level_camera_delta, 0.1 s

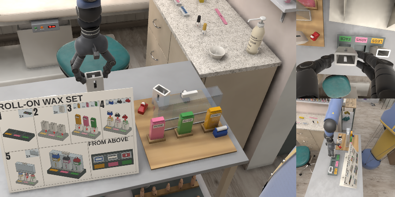R -159 785 916, -1 100 0, -96 -1 -28, 58, tips 0 -40 176, 15 40 178, -15 40 178. Base. Camera 1831, 4 70 71, 100 -5 0

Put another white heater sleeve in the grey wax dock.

R500530499500500500485t500523494i500482496m500482496 B500500500
